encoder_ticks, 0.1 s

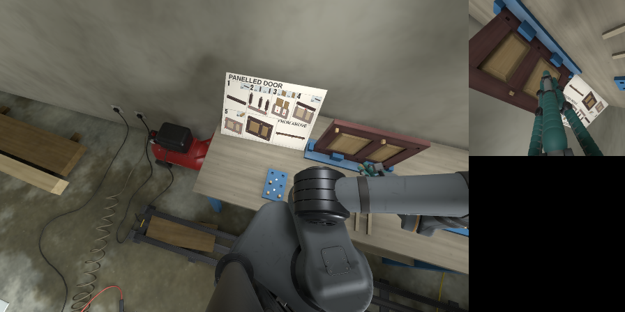R joints -44 106 54 128 -70 -54 109, 500 -54 990, 66 29 -70, -68 -16 -71, 12. Torso joints 912. Base. Camera -11 202 1723, 33 23 -91, 57 -82 0
1553,3250,2663,3503,1255,1436,3288,12,912,0,0,2048

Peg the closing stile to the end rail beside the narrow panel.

1666,3221,2755,3398,1251,1231,3338,0,908,0,0,2048
